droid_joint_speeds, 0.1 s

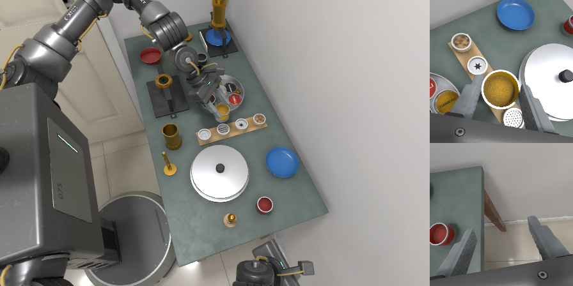R joints 92 59 -85 123 -72 -28 -38, 572 -339 997, 64 7 -77, 10 -99 0, 70. L joints 110 41 -111 118 -43 -9 -61, 567 144 1014, 43 -46 -78, -73 -68 0, 49. Torso joints 705. Base. Camera 368 -295 1697, 17 42 -89, 94 -34 2

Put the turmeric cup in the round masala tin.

[0.00, -0.01, 0.00, -0.01, 0.00, -0.01, 0.00, 0.36, -0.13, 0.31, -0.09, -0.43, 0.12, 0.26, -0.51, 0.62, 0.002, 0.000, 0.000, 0.00]
